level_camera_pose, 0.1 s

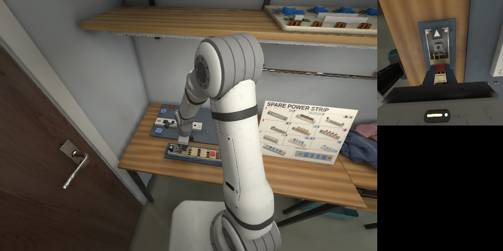R -19 655 440, -1 100 -1, 17 1 99, 25. Base. Camera 726, 0 74 67, 100 0 0
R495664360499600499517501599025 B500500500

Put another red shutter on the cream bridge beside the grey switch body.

R496664360500600499517501599000
